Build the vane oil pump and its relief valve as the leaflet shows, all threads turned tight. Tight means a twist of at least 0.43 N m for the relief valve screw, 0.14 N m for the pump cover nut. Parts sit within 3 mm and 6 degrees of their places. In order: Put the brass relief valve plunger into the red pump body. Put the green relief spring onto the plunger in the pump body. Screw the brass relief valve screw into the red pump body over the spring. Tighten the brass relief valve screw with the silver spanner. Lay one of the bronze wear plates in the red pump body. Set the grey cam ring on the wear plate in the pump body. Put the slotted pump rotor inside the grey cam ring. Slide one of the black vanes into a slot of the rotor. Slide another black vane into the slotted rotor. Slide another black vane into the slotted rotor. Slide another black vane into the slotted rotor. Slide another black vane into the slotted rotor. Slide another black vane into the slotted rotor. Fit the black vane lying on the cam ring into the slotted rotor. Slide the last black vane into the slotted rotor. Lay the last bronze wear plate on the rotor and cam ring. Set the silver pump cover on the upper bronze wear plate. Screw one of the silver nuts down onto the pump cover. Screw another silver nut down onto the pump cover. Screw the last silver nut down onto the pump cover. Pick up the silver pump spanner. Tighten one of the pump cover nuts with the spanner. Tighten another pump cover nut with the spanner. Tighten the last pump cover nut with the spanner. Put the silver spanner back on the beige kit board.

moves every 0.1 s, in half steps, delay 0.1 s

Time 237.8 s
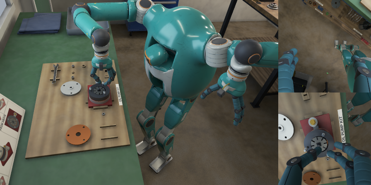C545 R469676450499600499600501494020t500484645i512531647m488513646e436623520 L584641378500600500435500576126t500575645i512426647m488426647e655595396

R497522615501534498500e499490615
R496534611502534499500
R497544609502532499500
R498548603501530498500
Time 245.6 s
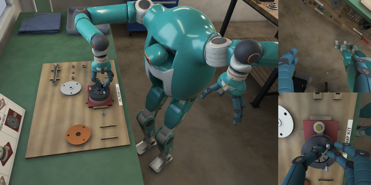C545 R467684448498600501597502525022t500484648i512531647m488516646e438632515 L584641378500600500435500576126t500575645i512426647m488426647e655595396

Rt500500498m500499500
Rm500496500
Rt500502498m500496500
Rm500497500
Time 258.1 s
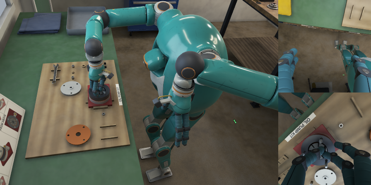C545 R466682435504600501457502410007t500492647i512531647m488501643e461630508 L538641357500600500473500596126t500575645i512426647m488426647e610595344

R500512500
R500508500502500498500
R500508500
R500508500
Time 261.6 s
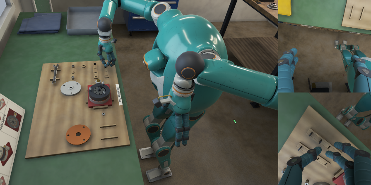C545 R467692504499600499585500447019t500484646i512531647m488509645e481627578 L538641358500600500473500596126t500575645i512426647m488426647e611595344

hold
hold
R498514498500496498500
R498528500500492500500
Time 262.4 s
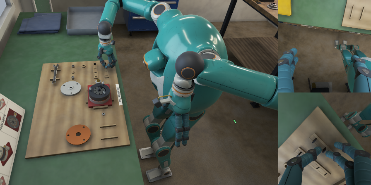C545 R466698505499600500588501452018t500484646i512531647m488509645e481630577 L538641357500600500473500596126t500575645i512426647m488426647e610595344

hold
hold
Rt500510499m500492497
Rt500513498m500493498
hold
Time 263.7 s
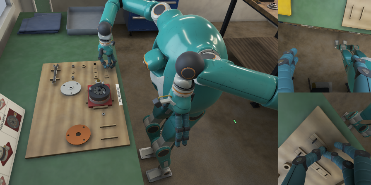C545 R466698505499600500588501452006t500493646i512531647m488503644e481630577 L538641357500600500473500596126t500575645i512426647m488426647e610595344

hold
R502486500e500484500
R501468494
R497452469500502500500
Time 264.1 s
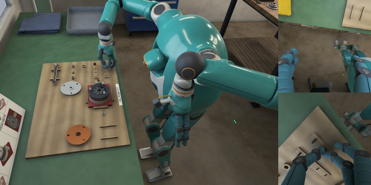C545 R467696505499600500588501452007t500493646i512531647m488502644e480627577 L538641358500600500473500596126t500575645i512426647m488426647e611595344

R495448441500504500500m500500498
R491452416500506500500
R491458403500508498500m500500497
R490460397500508500500t500506498m500496496
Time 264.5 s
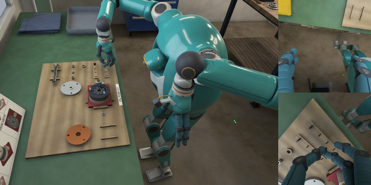C545 R465686491499600500586500449006t500495646i512531647m488506644e470628563 L538641358500600500473500596126t500575645i512426647m488426647e610595344

R490460397500508500500t500507498m500492496
R492464397500508500500t500508498m500488496
R490468395500508500500
R490478395500508500500
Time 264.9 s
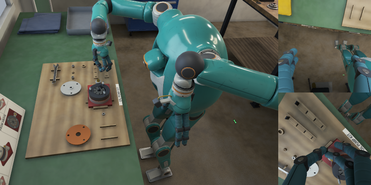C545 R463678469500600500583500444005t500496646i512531647m488507644e462627540 L538641358500600500473500596126t500575645i512426647m488426647e610595344

R490486405500508500500m500493498
R495494439m500490497
R498498475498502502500m500487495
R499500496m500484493
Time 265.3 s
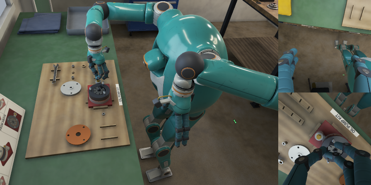C545 R462675452500600501580500440005t500496646i512531647m488506645e460626526 L538641357500600500473500596126t500575645i512426647m488426647e610595344

Rm500482490
Rm500482490
hold
R500500500500502500500
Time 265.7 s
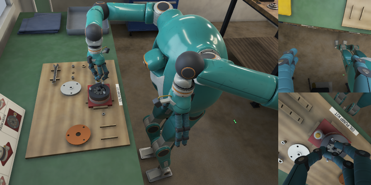C545 R462675452499600500580500440005t500495647i512531647m488505645e460627526 L538641357500600500473500596126t500575645i512426647m488426647e610595344

R499500496500516500500e499492496
R500500490500530500500
R500500486500536500500
R500500486500538502500
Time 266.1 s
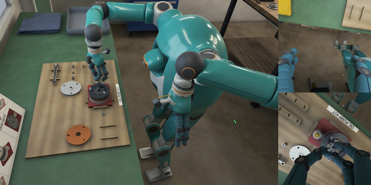C545 R462675451499600500571500429005t500495647i512531647m488504644e460626524 L538641358500600500473500596126t500575645i512426647m488426647e610595344

R498500488500540502500
R498500488500540502500
R498500486500538500500
R498502486500536500500
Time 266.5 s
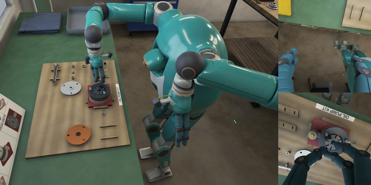C545 R461675448498600500547501412005t500495647i512531647m488504644e460626521 L538641358500600500473500596126t500575645i512426647m488426647e610595344

R500510490500528502500
R499520494500520502500
R500530498
R500532500
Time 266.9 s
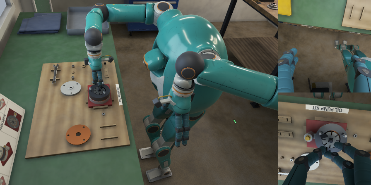C545 R461678446498600500530501404005t500495647i512531647m488504644e460628520 L538641357500600500473500596126t500575645i512426647m488426647e610595344

R500524500
R500510500500500500500
hold
hold
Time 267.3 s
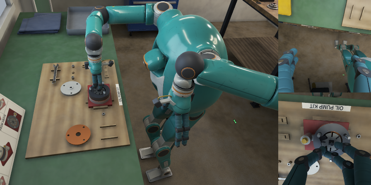C545 R461682446498600500529501404005t500495647i512531647m488504644e460630520 L538641358500600500473500596126t500575645i512426647m488426647e610595344

R500504500502500498500
R500508498506500499500
R500508498
R500506500
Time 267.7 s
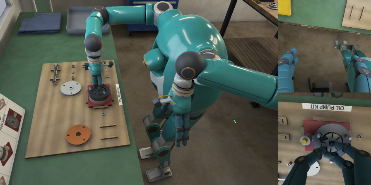C545 R461683446498600503529503404005t500495647i512531647m488504644e460630518 L538641357500600500473500596126t500575645i512426647m488426647e610595344

R500508500
R500508500
R500504500
hold
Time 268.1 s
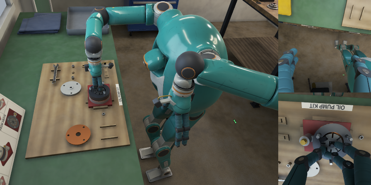C545 R461685446498600503529504405005t500495647i512531646m488504644e460631518 L538641358500600500473500596126t500575645i512426647m488426647e610595344

hold
Rt500489500m500511502
Rt500487500m500513502
Rt500488499
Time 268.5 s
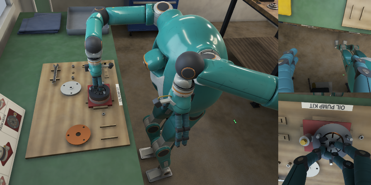C545 R461685446498600503529503405014t500489647i512531646m488509645e460631518 L538641358500600500473500596126t500575645i512426647m488426647e610595344

Rt500493500m500509501
Rt500501500m500499500
Rt500505501m500496500
Rm500494500
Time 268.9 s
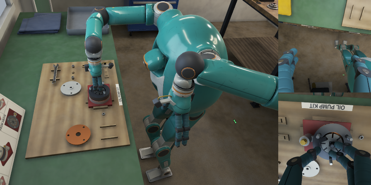C545 R461685446498600503529503404021t500484647i512531647m488515646e460631518 L538641357500600500473500596126t500575645i512426647m488426647e610595344

hold
Rt500502500
hold
hold
R500482500
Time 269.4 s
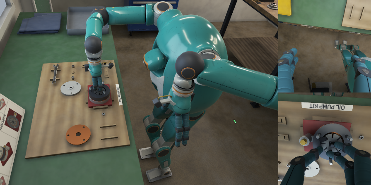C545 R461685446498600503529503404016t500488647i512531647m488511646e460631518 L538641357500600500473500596126t500575645i512426647m488426647e610595344

R500464500
R500456500
R500460500t500498499m500501500
R500474500t500497499
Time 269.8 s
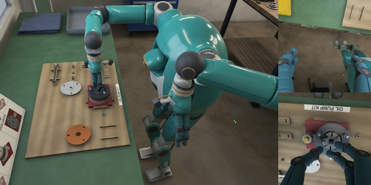C545 R461678446498600503530503405016t500488647i512531646m488511646e460626518 L538641358500600500473500596126t500575645i512426647m488426647e610595344

Rt500497499m500502500
hold
Rt500498499
hold
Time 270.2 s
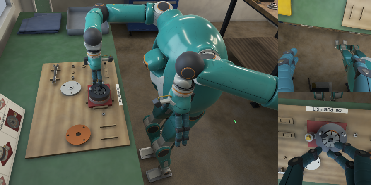C545 R461675446498600503529503404020t500484645i512531646m488513646e460626518 L538641358500600500473500596126t500575645i512426647m488426647e610595344

hold
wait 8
R493504543500486500500
R484508589498472500500e502500591
R481514608498466498500e509500613
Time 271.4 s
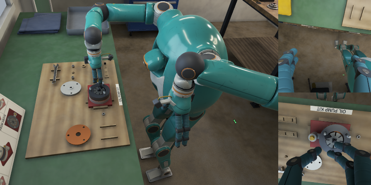C545 R460676454498600502539503408021t500484645i512531646m488513646e460626527 L538641357500600500473500596126t500575645i512426647m488426647e610595344

R483520609498466498500
R484526603500466500500
R482530600500468500500
R482532600500468498500
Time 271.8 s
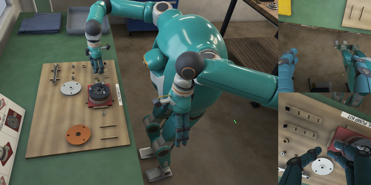C545 R456682477498600501560502420021t500484645i512531646m488513646e465627550 L538641357500600500473500596126t500575645i512426647m488426647e610595344

R484532601498468498500
R484532603498466498500
R484532601500466500500
R483532599500468500500
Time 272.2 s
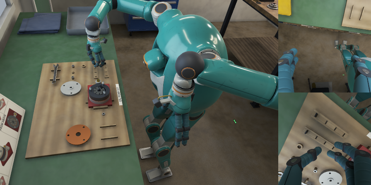C545 R452688499499600500578501437021t500484645i512531646m488513646e475627570 L538641358500600500473500596126t500575645i512426647m488426647e611595344

R484530589500472500500
R492518553500482500500
R497506518
hold
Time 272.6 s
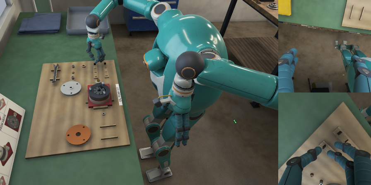C545 R450692511499600500586501449021t500484645i512531646m488513646e482625579 L538641358500600500473500596126t500575645i512426647m488426647e611595344

hold
R500514498500498500500
R500528500500496500500e497506495
R500532500
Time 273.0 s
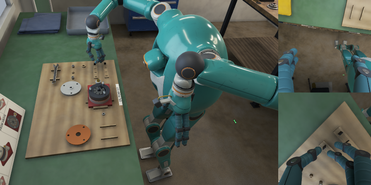C545 R450696511499600500587501450021t500484645i512531646m488513646e481626578 L538641358500600500473500596126t500575645i512426647m488426647e610595344

R500524500
R500514500
R500504500
hold
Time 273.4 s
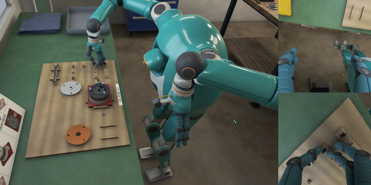C545 R450699511499600500587501450020t500484645i512531646m488513646e481628578 L538641358500600500473500596126t500575645i512426647m488426647e610595344

Rt500500501m500500501
Rt500508500m500490497
Rt500513499m500485495
hold
Rt500508499
Rt500504499
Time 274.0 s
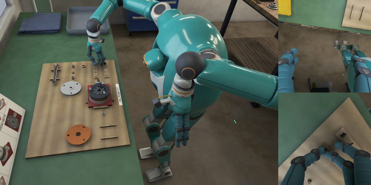C545 R450698511498600500587501450008t500492646i512531646m488504644e481627578 L538641358500600500473500596126t500575645i512426647m488426647e610595344

Rt500504499
hold
Rt500503499m501494498
Rm501494498
Rm501495498
Rm501495497
Rm502495497
Rt500503500m502495498
R502502500m502496498
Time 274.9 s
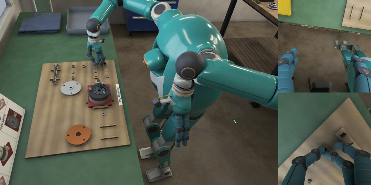C545 R450698511498600500587501450008t500492646i512531646m488504644e481627578 L538641358500600500473500596126t500575645i512426647m488426647e610595344

R502488500t500502500m502496498
R501474494m502495498
R502458472m502496498
R508452447m503496498
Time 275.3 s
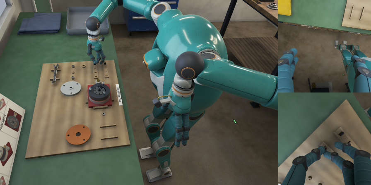C545 R450693509499600500587501450008t500492647i512531646m488504644e480626577 L538641358500600500473500596126t500575645i512426647m488426647e610595344

R512456423m503497499
R512466409m503497499
R513470401500502498500m503497499
R513470401m503497499
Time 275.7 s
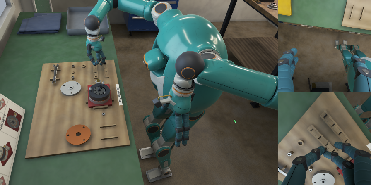C545 R453685490499600500586501450008t500492647i512531646m488504644e470627563 L538641358500600500473500596126t500575645i512426647m488426647e610595344

R513470401500502500500
R513470401e462490405
R513470401
R513472401500502500500
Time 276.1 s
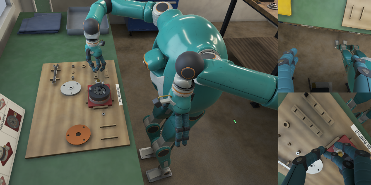C545 R456679469499600500586501449008t500492647i512531646m488504645e462626543 L538641358500600500473500596126t500575645i512426647m488426647e610595344

R513480401
R513488401500502500500
R514496413
R511500431
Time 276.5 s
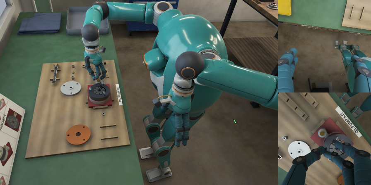C545 R459676448500600501585501448008t500492647i512531646m488504645e460626522 L538641357500600500473500596126t500575645i512426647m488426647e610595344

R505508456
R502518476
R502528490
R500532498
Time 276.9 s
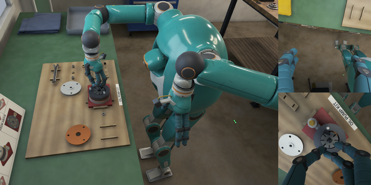C545 R460679442500600500585501448008t500492647i512531646m488504645e460627515 L538641358500600500473500596126t500575645i512426647m488426647e610595344

R500522500
R500510500
hold
hold
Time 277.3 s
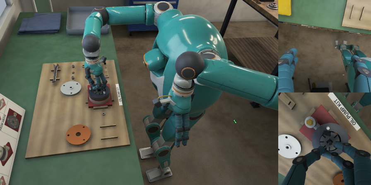C545 R460682442499600500585501448008t500492647i512531646m488504645e460629516 L538641357500600500473500596126t500575645i512426647m488426647e610595344

hold
R500502500504500499500
R500504500510500500500
R500504498512500500500
R498504500512498502500
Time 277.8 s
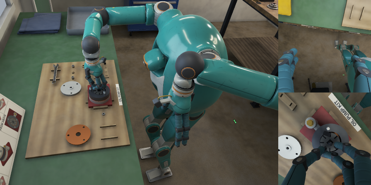C545 R460683442500600506585503448008t500492647i512531646m488504645e461629513 L538641357500600500473500596126t500575645i512426647m488426647e610595344

R498506500510498502500
R498508500508500501500
R500508500
R500508500
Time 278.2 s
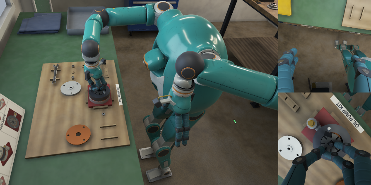C545 R460684442499599511585507448008t500492647i512531646m488504645e461629509 L538641357500600500473500596126t500575645i512426647m488426647e610595344

hold
hold
hold
Rt500489500m500514503
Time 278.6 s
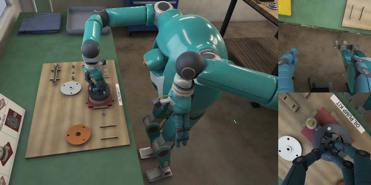C545 R460685442499599511585507448008t500492647i512531646m488504645e461629510 L538641358500600500473500596126t500575645i512426647m488426647e610595344

Rt500487499m500516504
Rt500488498m500517504
Rt500495499m500506501
Rt500502500m500497499
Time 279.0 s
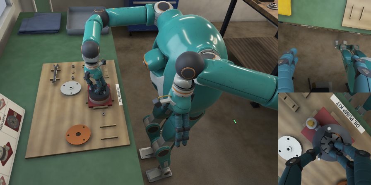C545 R460685442499599511585507448028t500480645i512531646m488519648e461629510 L538641358500600500473500596126t500575645i512426647m488426647e610595344

Rt500504500m500493498
Rt500504500m500494499
Rm500497499
hold
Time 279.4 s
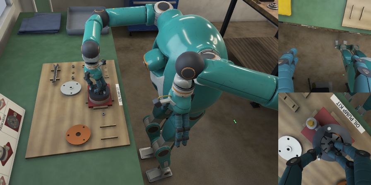C545 R460685442499599511585507448021t500484646i512531646m488513646e461629510 L538641358500600500473500596126t500575645i512426647m488426647e610595344

hold
R500484498
R500468498
R500460500
R500464502
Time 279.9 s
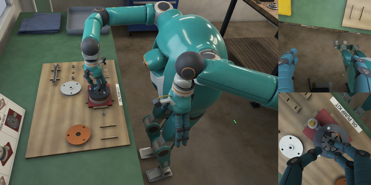C545 R460679442499599511585507448020t500484646i512531646m488513646e461626509 L538641357500600500473500596126t500575645i512426647m488426647e610595344

R500478500
hold
hold
R500492500e500482500
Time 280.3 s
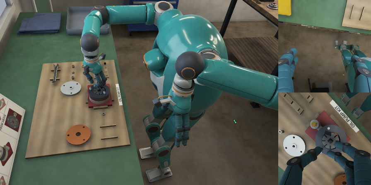C545 R460677442499599511585507448020t500484646i512531646m488513646e461625509 L538641357500600500473500596126t500575645i512426647m488426647e610595344

R500486500e500472500
R500488500
R500498502500500498500
hold
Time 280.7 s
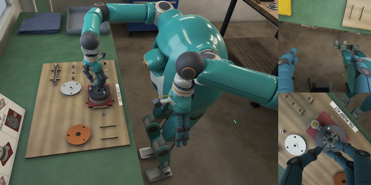C545 R460675442499599511585506448020t500484646i512531646m488513646e461621509 L538641357500600500473500596126t500575645i512426647m488426647e610595344

R500500500
Rt500490500i500493500m500510500
Rm500514501
Rm500521504
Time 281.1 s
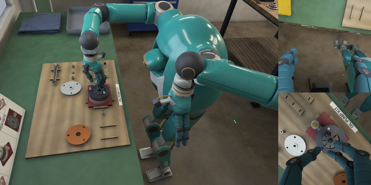C545 R460675442500599511585506448028t500478646i512527647m488519647e461621509 L538641357500600500473500596126t500575645i512426647m488426647e610595344

Rm500521503
Rm500521502
Rm500522500
Rm500522498
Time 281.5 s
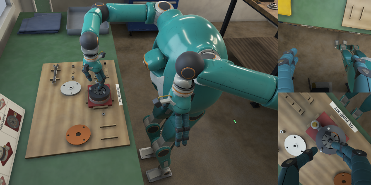C545 R460675442500599511585506448042t500474646i512525646m488544650e461621509 L538641358500600500473500596126t500575645i512426647m488426647e610595344

Rm500520497
Rm500514497
hold
hold
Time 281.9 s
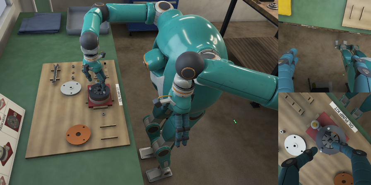C545 R460675442500599511585506448052t500474646i512524646m488563647e461621509 L538641357500600500473500596126t500575645i512426647m488426647e610595344

hold
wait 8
R507502531499532506500
R516504563496566510500
R520506578496580512500
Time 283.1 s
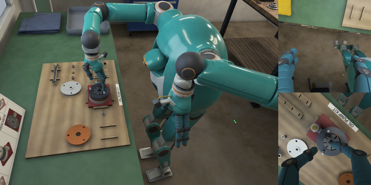C545 R461675448498599510571508430053t500474646i512524646m488564647e460622516 L538641357500600500473500596126t500575645i512426647m488426647e610595344

R521506576498580510500
R515504557501574508500
R512502540503566507500e503492535
R509502532503540505500
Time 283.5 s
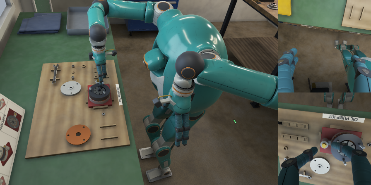C545 R465676461497599511524511404053t500474646i512524646m488564647e460622528 L538641358500600500473500596126t500575645i512426647m488426647e611595344

R508502530
R505504519
hold
hold
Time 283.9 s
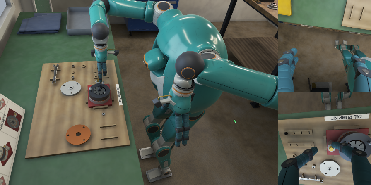C545 R466676465497599512518512402053t500474646i512524646m488564647e460621532 L538641358500600500473500596126t500575645i512426647m488426647e610595344

hold
hold
R498510500
R498518500
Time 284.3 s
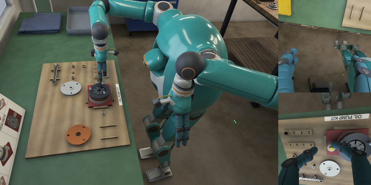C545 R466677465497599512518512402053t500474646i512524646m488564647e460622532 L538641358500600500473500596126t500575645i512426647m488426647e610595344

R500522500
R500520500
R500518500
R500516500
